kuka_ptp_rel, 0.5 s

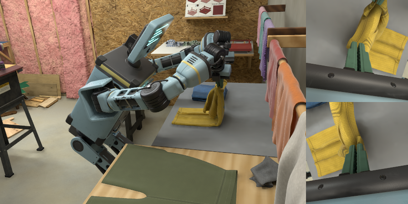R joints 138 25 -72 71 112 -88 -31, 609 -72 1048, 6 53 -84, 99 -12 0, 3. L joints 137 22 -69 72 107 -87 -23, 609 45 1052, 11 -54 -84, -98 -20 0, 3. Torso joints 274. Base. Camera 754 -1400 1512, -32 87 -38, 95 32 -7

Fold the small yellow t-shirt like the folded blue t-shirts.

R: PTP_REL {A1 -0.99, A2 3.21, A3 1.24, A4 8.81, A5 1.24, A6 -1.37, A7 0.99}
R: GRIP(0.0)
L: PTP_REL {A1 -0.29, A2 2.47, A3 -0.16, A4 7.72, A5 2.39, A6 -1.24, A7 0.81}
L: GRIP(0.0)
SET_torso({t1 2.7})
